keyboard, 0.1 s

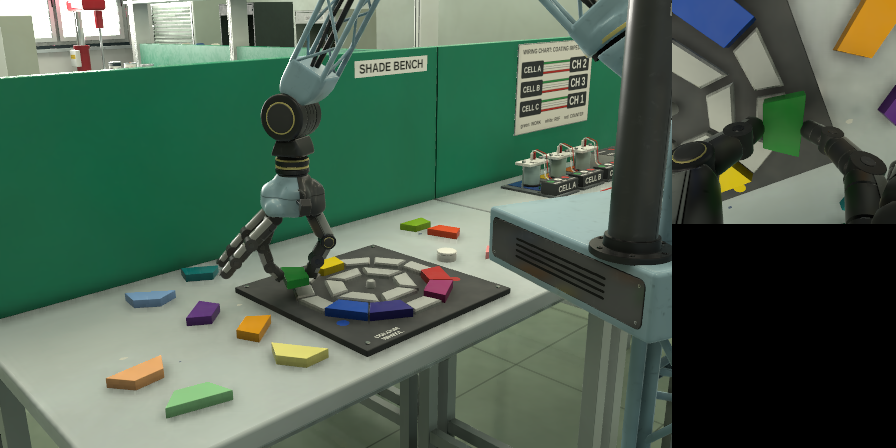R -88 440 1204, -3 100 -1, -97 -3 -24, 37, tips 0 -33 177, 30 125 157, 0 28 179, -30 125 157. Base. Camera 496, -1 29 96, 100 3 0

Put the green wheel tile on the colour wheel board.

> d4 f2 w3 e1 x15
